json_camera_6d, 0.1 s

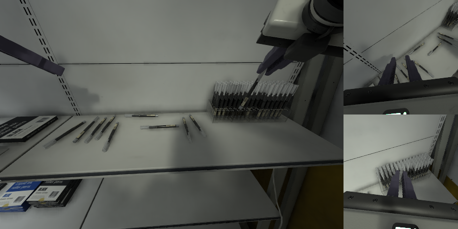R 256 -124 310, 27 7 96, 89 36 -28, 9. L -318 -123 309, 39 25 89, 86 26 -45, 30. Base. Head 13 31. Camera 1367, 0 -86 -51
{"right": {"position": [0.256, -0.124, 0.310], "rotation": [0.361, -0.932, -0.037, 0.892, 0.356, -0.277], "gripper": 0.009}, "left": {"position": [-0.318, -0.123, 0.309], "rotation": [0.345, -0.932, 0.112, 0.856, 0.263, -0.445], "gripper": 0.030}, "base": [0.000, 0.000, 0.000], "head": [0.230, 0.540]}

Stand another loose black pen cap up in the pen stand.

{"right": {"position": [0.286, -0.126, 0.327], "rotation": [0.078, -0.997, -0.007, 0.922, 0.075, -0.380], "gripper": 0.000}, "left": {"position": [-0.318, -0.123, 0.310], "rotation": [0.345, -0.932, 0.112, 0.856, 0.263, -0.445], "gripper": 0.030}, "base": [0.000, 0.000, 0.000], "head": [0.229, 0.540]}
